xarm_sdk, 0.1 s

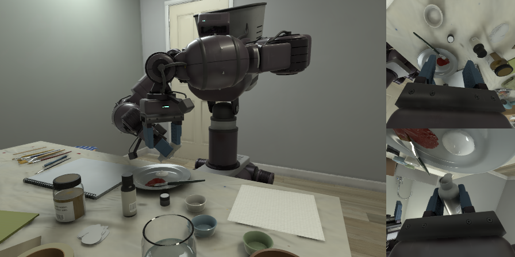R 589 61 85, -6 82 -57, -84 -35 -41, 33. L 743 167 173, 1 0 -100, 87 -50 1, 58. Camera 1169 529 318, -83 -53 -20, -54 84 -1
right.set_servo_cartesian([589.2, 61.0, 85.3, -143.9, 45.5, -40.0])
right.set_gripper_position(299)
left.set_servo_cartesian([742.8, 167.1, 173.0, 179.6, -0.2, 60.1])
left.set_gripper_position(529)

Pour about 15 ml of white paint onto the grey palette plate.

right.set_servo_cartesian([588.3, 62.0, 83.7, -144.6, 42.5, -40.4])
right.set_gripper_position(224)
left.set_servo_cartesian([742.9, 167.2, 172.9, 179.7, -0.2, 60.1])
